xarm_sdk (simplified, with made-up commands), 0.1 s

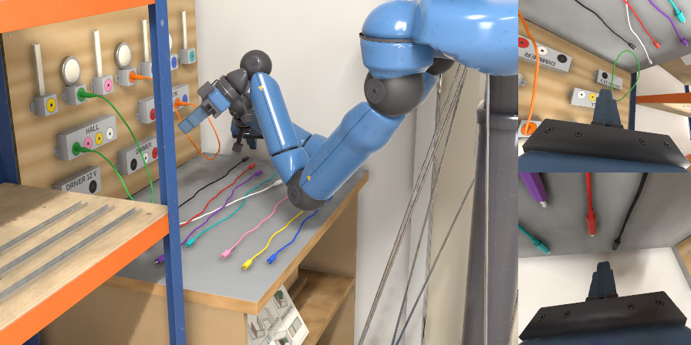R 634 -377 63, 15 -69 -71, 98 22 -1, 0. L 605 97 240, 69 36 -63, -46 89 1, 0. Base. Camera -216 1583 690, 37 -87 -32, -92 -39 -2
right.set_servo_cartesian([634.2, -377.2, 62.8, -179.5, 44.9, 102.9])
right.set_gripper_position(0)
left.set_servo_cartesian([605.3, 96.6, 239.5, 179.5, 50.7, -153.2])
left.set_gripper_position(0)
base.move(0.0, 0.0, 0.0)

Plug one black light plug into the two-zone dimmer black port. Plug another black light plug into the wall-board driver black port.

right.set_servo_cartesian([653.2, -376.1, 58.4, -179.5, 44.9, 94.4])
right.set_gripper_position(217)
left.set_servo_cartesian([606.1, 126.6, 198.5, 179.7, 48.2, -144.1])
base.move(0.2, 0.0, 0.0)
